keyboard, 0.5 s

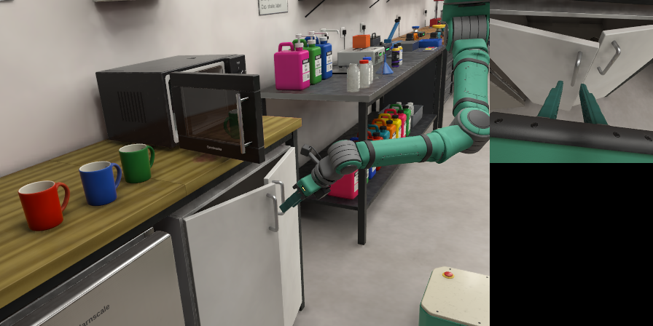R 88 575 1203, -51 70 50, 70 1 71, 36. Camera 1380, -3 33 94, 100 8 0

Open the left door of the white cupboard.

> a37 f54 w43
